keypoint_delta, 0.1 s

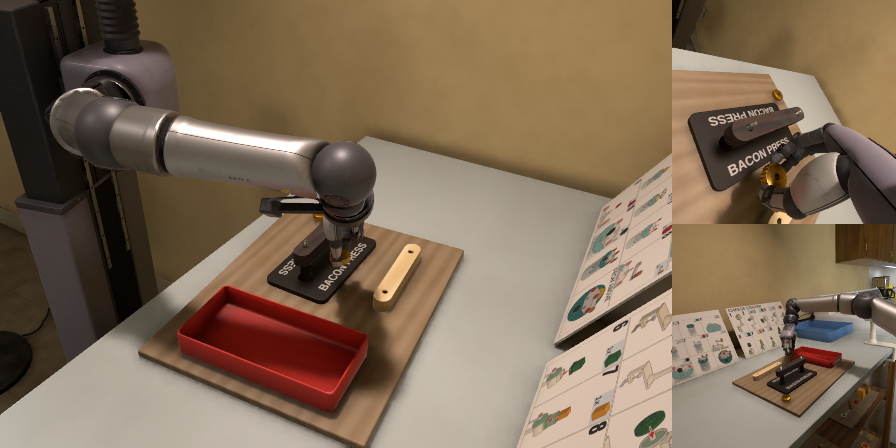R 16 468 648, 0 100 0, 13 0 99, 22, tips 13 22 104, 20 55 105, 5 57 105, -8 36 47. Base. Camera 559, 1 54 84, 100 -3 0

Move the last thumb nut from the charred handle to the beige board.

R517545487494501518505501483t500512497i499496499m500494498r500500500 B500500500
